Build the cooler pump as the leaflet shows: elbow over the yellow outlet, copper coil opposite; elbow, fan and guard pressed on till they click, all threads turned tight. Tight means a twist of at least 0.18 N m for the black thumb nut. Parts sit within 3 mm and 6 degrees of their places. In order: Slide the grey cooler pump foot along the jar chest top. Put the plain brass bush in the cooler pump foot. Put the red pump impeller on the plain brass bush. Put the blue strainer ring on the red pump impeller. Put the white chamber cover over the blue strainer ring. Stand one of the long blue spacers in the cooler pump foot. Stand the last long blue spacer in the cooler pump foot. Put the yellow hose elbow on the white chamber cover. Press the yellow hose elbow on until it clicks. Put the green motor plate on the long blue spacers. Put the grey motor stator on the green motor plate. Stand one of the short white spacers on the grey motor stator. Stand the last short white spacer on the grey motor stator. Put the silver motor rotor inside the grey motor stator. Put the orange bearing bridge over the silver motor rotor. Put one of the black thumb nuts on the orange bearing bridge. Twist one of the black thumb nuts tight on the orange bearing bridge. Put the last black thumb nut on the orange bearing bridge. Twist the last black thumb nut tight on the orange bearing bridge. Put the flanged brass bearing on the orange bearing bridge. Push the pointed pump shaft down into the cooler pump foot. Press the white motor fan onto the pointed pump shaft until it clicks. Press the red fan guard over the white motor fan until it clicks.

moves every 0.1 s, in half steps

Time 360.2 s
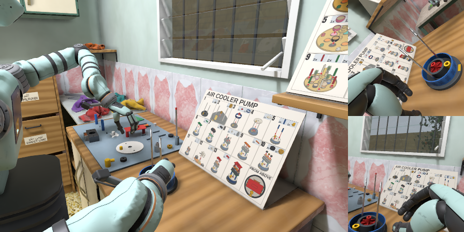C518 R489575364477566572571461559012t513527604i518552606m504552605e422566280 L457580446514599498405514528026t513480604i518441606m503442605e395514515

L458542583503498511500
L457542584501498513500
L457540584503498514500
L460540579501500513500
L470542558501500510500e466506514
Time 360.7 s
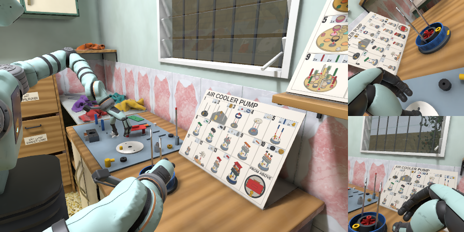C518 R489575364477566572571461559012t513527604i518552606m504552605e422566280 L446592469503600499404503527026t513480604i518441606m503442605e377518525

L480540534
L491524514
L497506506501500501500
hold
hold
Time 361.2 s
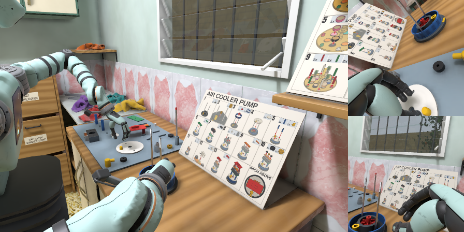C518 R489575364477566572571461559012t513527604i518552606m504552605e423566280 L443598473500600500404500527026t513480604i518441606m503442605e375519527

L499510499
L499526499
L497534500500498500500
L497534500
L497532500
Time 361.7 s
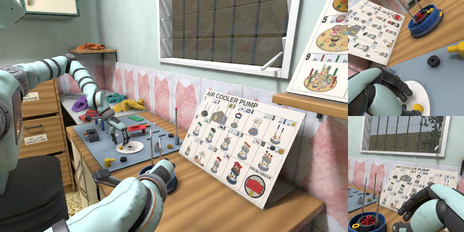C518 R489575364477566572571461559012t513527604i518552606m504552605e423566280 L443605473500600500403500526026t513480604i518441606m503442605e377525527

L497528500
L497516500
hold
hold
Lt500497500i500503500m500503500
Lt500495500i500506500m500505500
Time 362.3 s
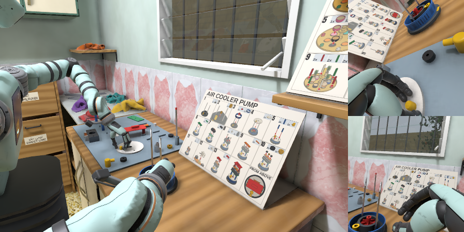C518 R489575364477566572571461559012t513527604i518552606m504552605e423566280 L443609473500600500403500526025t513479604i518442606m503442605e377529527

Lt500495500m500505500
Lt500495500i500506500m500505500
Lt500496500i500506500m500505500
Lt500496500i500506500m500505500
Lt500496500i500506500m500505500
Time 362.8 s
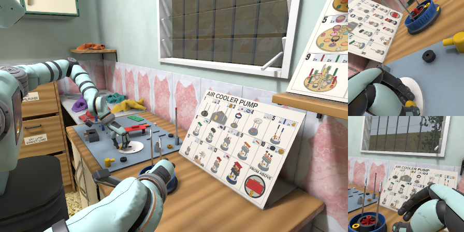C518 R489575364477566572571461559012t513527604i518552606m504552605e423566280 L443609473500600500403500526011t513473605i518450606m503449606e377529527

Lt500495500i500507500m500501500
Lt500497499i500504499m500502499
Lt500491497i500505497m500504498
Lt501488495i499506496m501505497
Lt501488496
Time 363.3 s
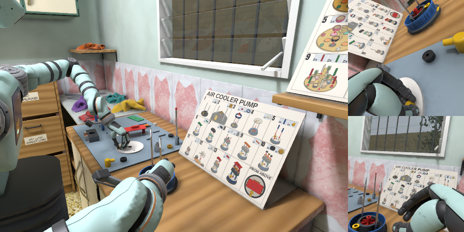C518 R489575364477566572571461559012t513527604i518552606m504552605e423566280 L443609473500600500403500526005t513471604i518456605m503451606e377529527

Li499506498m501507497
Lm500507498
hold
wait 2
L499470499
L501442493
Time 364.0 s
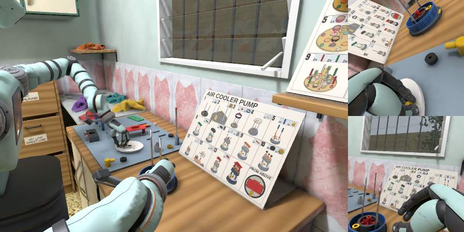C518 R489575364477566572571461559012t513527604i518552606m504552605e423566280 L444605473500600500403500526004t513470604i517456605m503451606e377527527

L509422477500502500500
L517412461e524436479
L526416447500504500500t501487496m501508497e539438468
L532424435500508500500t501486495i500507497m501508496
L533428431500508500500t501484494i500508497m501509495
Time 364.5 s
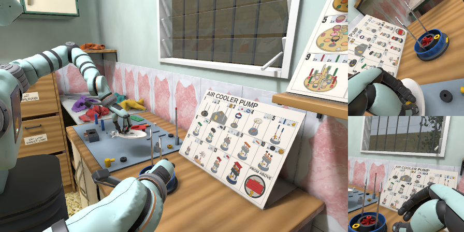C518 R489575364477566572571461559012t513527604i518552606m504552605e422566280 L450584459500600500405500530004t513470604i518456605m504451606e384511521

L535428430500506500500i499508497
L533430431499506499500i499507497
L532430430499506499500i499505498m500510495
L532428430500506497500
L533428431500508497500
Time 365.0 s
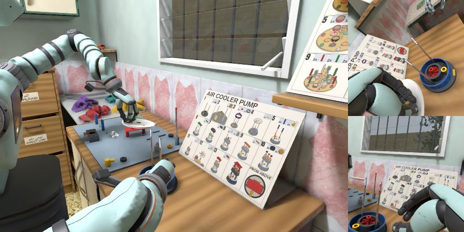C518 R489575364477566572571461559012t513527604i518552606m504552605e422566280 L460565439500600500407500536002t513468604i518458605m503450606e397499507

L533430431500508500500
L533430431500506500500
L533428431499506499500
L532430432499506499500t501487495m501511494
L532440432500508497500
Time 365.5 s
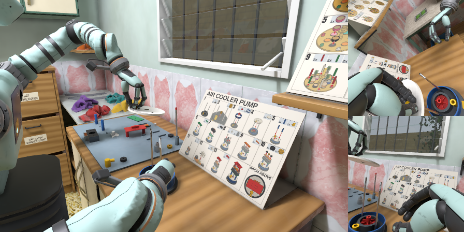C518 R489575364477566572571461559012t513527604i518552606m504552605e422566280 L471547420499600500409499542002t513468604i518458605m502450606e405491491

L530454434500508497500
L526488447499506499500
L519524462e529514461
L509546480
L501556493
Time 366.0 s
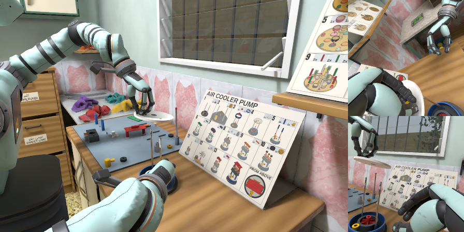C518 R489575364477566572571461559012t513527604i518552606m504552605e423566280 L477550408499600500411499545002t514468604i518458605m502450606e413492479

L496558499
L496552501
L496528501
hold
hold
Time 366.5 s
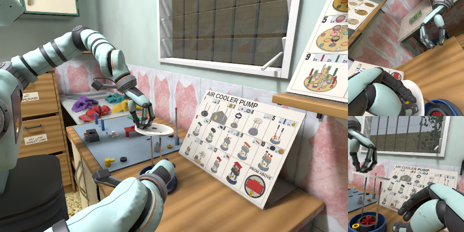C518 R489575364477566572571461559012t513527604i518552606m504552605e422566280 L476560408500600500411500545002t514468604i518458605m502450606e416497479

hold
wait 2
L499498501t500487495m502512494
hold
hold
L496496501
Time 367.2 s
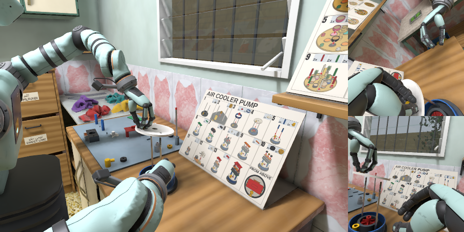C518 R489575364477566572571461559012t513527604i518552606m504552605e422566280 L477560408500600500411500545002t513469604i518458604m504450606e416497479

hold
L496496501501500499500
L496498501501504496500
L497500500503506492500
L497502500504508490500i499504498
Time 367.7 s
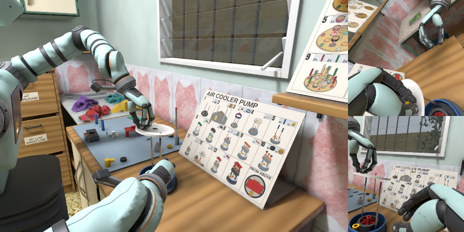C518 R489575364477566572571461559012t513527604i518552606m504552605e422566280 L477560409503600501412502547002t513469604i518458604m504450606e415497479

L494502500504508493500
L494500500501504496500
L496498501500502497500
hold
L497496500
hold
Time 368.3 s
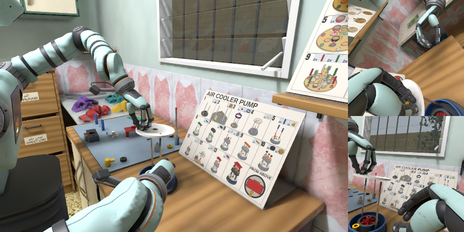C518 R489575364477566572571461559012t513527604i518552606m504552605e422566280 L476561408507600503414504551002t513469604i518458604m504450606e415497480

L496498499503502500500
L494504500506504500500
L494510500
L497514500503502500500
L497508500i500503499m500513493
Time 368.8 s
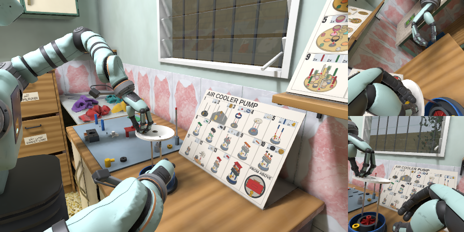C518 R489575364477566572571461559012t513527604i518552606m504552605e422566280 L476564408506600506415502553002t513469604i518458604m504450606e416498479

hold
hold
hold
L496506501
L496516501
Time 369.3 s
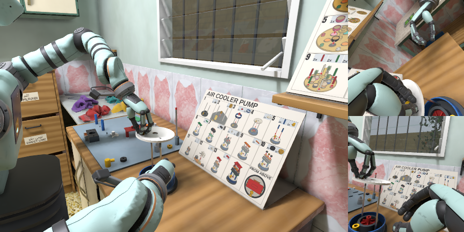C518 R489575364477566572571461559012t513527604i518552606m504552605e422566280 L476565408506600506415502553002t513469604i518458604m503450606e417499479

L497522503
L496522501
L496514501
L497504503
L496500501
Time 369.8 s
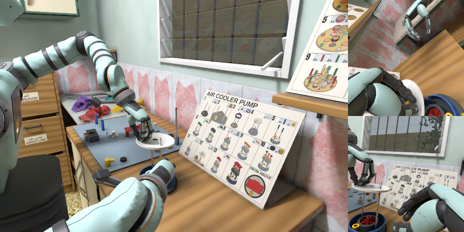C518 R489575364477566572571461559012t513527604i518552606m504552605e422566280 L476570408506600506415502553002t513469604i518458604m503450606e418502479

hold
L494498500
L496498499
hold
L497498500
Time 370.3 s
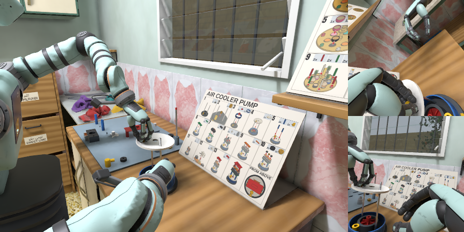C518 R489575364477566572571461559012t513527604i518552606m504552605e422566280 L476571408506600506415502553002t513469604i518458604m503450606e418502479

L499498501
L499500501e501500496
L497502503e500498497
L496504501
hold
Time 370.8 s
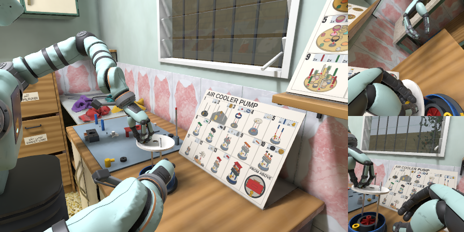C518 R489575364477566572571461559012t513527604i518552606m504552605e422566280 L476572408506600506415502553002t513469604i518458604m503451606e418502478

hold
hold
hold
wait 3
L496516499
L496536499499498499500
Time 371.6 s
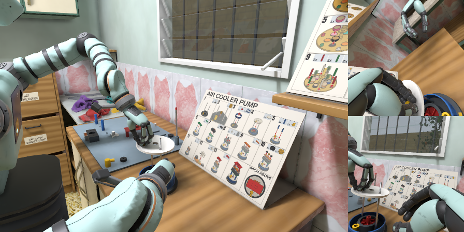C518 R489575364477566572571461559012t513527604i518552606m504552605e422566280 L476575408506600506415502553002t513469604i518458604m503450606e419503478

L497548500
L497552500
L496552501
L496552501
L497554500500498500500
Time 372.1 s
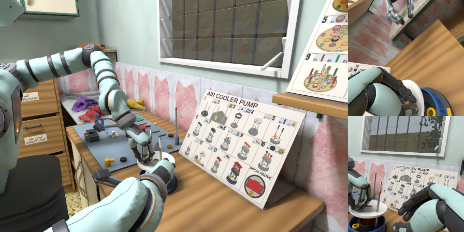C518 R489575364477566572571461559012t513527604i518552606m504552605e422566280 L476590408506600506415503552002t513469604i518458604m503450606e423513478

L497552500
L497546500
L496538499
L496520501
hold
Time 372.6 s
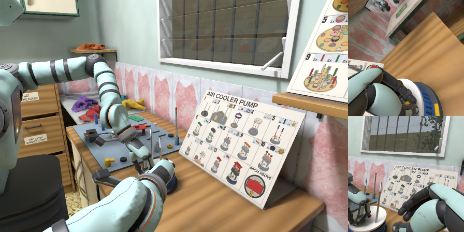C518 R489575364477566572571461559012t513527604i518552606m504552605e422566280 L476600408507600506414503552002t513470604i518458604m503451605e425523477

Lt499485495m501510495
hold
hold
L499502501499500507500
L500502503494500514500e502490490
L501502504493500518500
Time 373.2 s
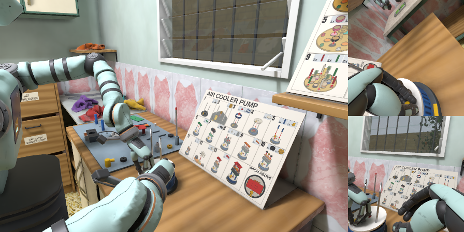C518 R489575364477566572571461559012t513527604i518552606m504552605e423566280 L476600408500600503414498552002t513470604i518459604m502451604e425521477

L503504503493500518500
L503504503494500514500
L500504503496500510500
hold
L499504501497498503500
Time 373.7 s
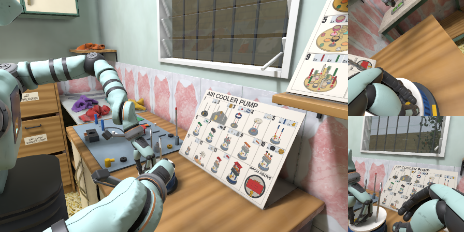C518 R489575364477566572571461559012t513527604i518552606m504552605e423566280 L476600408491600499415493552003t513471605i518459604m502452603e425521476

hold
L497504503
Lt499487495i499500500m501507498
L497500500500500500500t500496499i499500500m501502500
L496494499501500499500t500501500i500499500m500499500
L494488497503500492500t500501500i501499500
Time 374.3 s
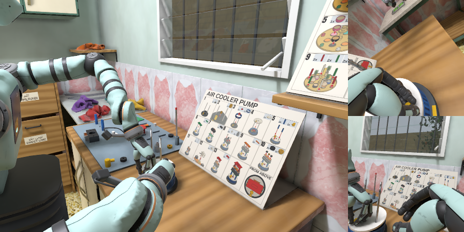C518 R489575364477566572571461559012t513527604i518552606m504552605e423566280 L476600408492600499414493551005t513472605i517458604m503452603e425521476

L493480499506500486500t500502500i501498500m500498500
L494470500506500489500t500502500i500497500m500498500
L494466500t500505499i500492500m500494500e496474496
L496476501i500488501m500492501e497482497
L499490501m501494501e500496497
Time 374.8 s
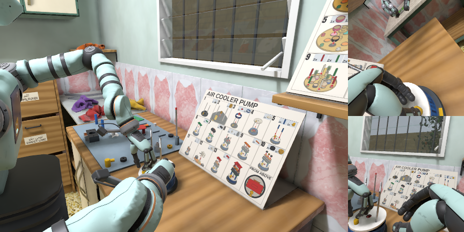C518 R489575364477566572571461559012t513527604i518552606m504552605e422566280 L476594407499600503414498551016t513477604i518451604m502446603e424515476

Li500493501m501498501e501500496
Lm501500501
hold
L496496501499498499500t500503500i500496500m500497500
L497496503499492496500t500508500i500491500m500492500
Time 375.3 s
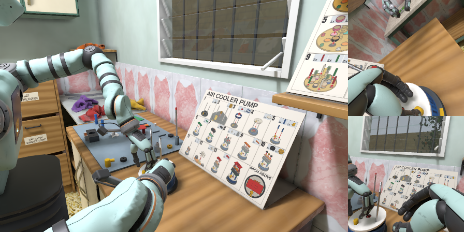C518 R489575364477566572571461559012t513527604i518552606m504552605e422566280 L476594407499600502414498551023t513479604i518443605m504443605e424515476

L501496504499484493500t500514500i500486500m500486500
L501494504497478491500t500516500i500484500m500484500
L501494504497474489500
L503494506497474489500m500494500
L503492506497474489500
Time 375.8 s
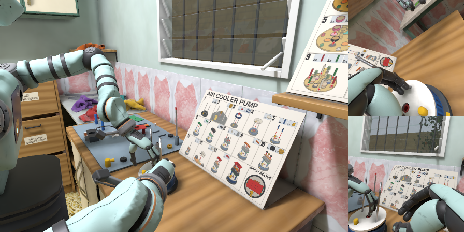C518 R489575364477566572571461559012t513527604i518552606m504552605e422566280 L478593408507600501406507532058t513496604i518425605m503425605e424516476

L503492506497472486500
L503494506497472486500
L504494504497474489500
L504494504497474489500
L506496506499472487500e506500475
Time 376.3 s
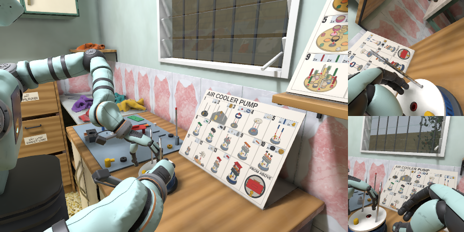C518 R489575364477566572571461559012t513527604i518552606m504552605e422566280 L480592410519598501402519506060t513497604i518425605m503425605e425518473

L504496504499472487500
L504496504497474489500
L506496506499476490500
L510496507500480492500
L514496509501486493500
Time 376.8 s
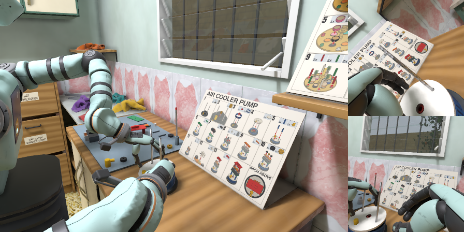C518 R489575364477566572571461559012t513527604i518552606m504552605e423566280 L483592411527596505406528483060t513497604i518425605m503425605e427519467

L520498512501488493500
L522502512501488493500
L525504512503488492500
L527502513503486492500
L525502512501486493500
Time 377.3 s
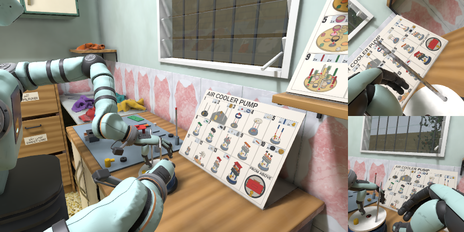C518 R489575364477566572571461559012t513527604i518552606m504552605e423566280 L490593414533594511410535472060t513497604i518425605m503425605e428523463

L522502512501488493500
L513500507
hold
hold
hold
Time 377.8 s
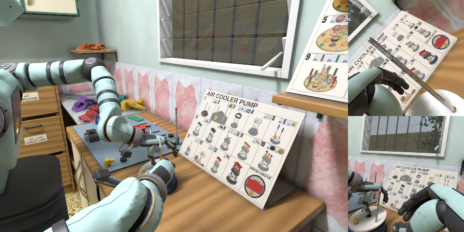C518 R489575364477566572571461559012t513527604i518552606m504552605e422566280 L494593416535593513413537468060t513497604i518425605m503425605e428525461

L499504501
L500510503e501506493
L500510503
L499508501
L497504503
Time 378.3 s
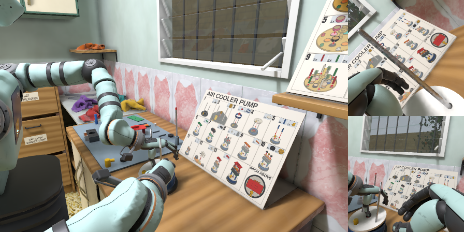C518 R489575364477566572571461559012t513527604i518552606m504552605e423566280 L494596416535593513413537468060t513497604i518425605m503425605e428526460

L496502501
hold
L494500500
hold
L494498500
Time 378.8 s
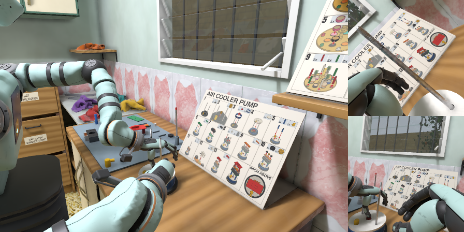C518 R489575364477566572571461559012t513527604i518552606m504552605e423566280 L494597416535593513413537468058t513495604i518425605m503425605e428526460

Lt500502501
hold
Lt500503500
Lt500503500
L497494500t500504500
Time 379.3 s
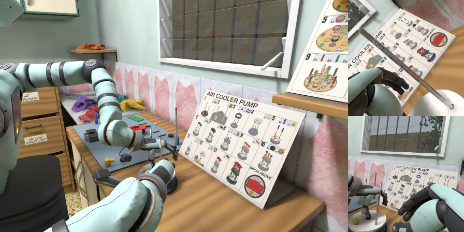C518 R489575364477566572571461559012t513527604i518552606m504552605e423566280 L494596416535593513413537468059t513496605i518425605m503425605e428526460

L497472500
L497444500
L496416501t500500499e491446508
L497398503t500498499e486432511
L496394504
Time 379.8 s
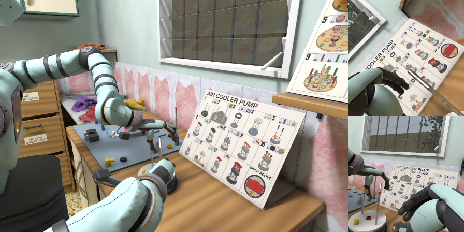C518 R489575364477566572571461559012t513527604i518552606m504552605e423566280 L494577416535593513413537468060t513498604i518425605m503425605e426515463

L491396508500498500500t500498500i500503500m500503500
L480408528499494501500t500493500i500509500m500508500
L467428549499490501500t500488500i500512500m500512500
L455462566497482506500t500487500i500512500m500512500
L445490579494474508500t500489500i500505500m500505500
